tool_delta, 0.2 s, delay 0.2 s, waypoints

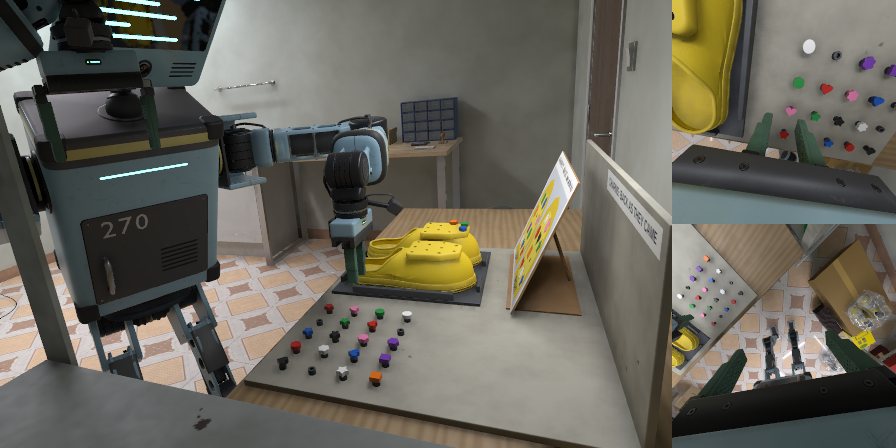R -317 33 608, 0 100 0, -78 0 -62, 110. L 9 340 817, 0 100 -1, -38 -1 -92, 32. Base. Camera 440, -3 28 96, 100 10 0

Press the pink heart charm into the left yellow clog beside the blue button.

R500500499500500500500 L493515541501501501500 B500500500
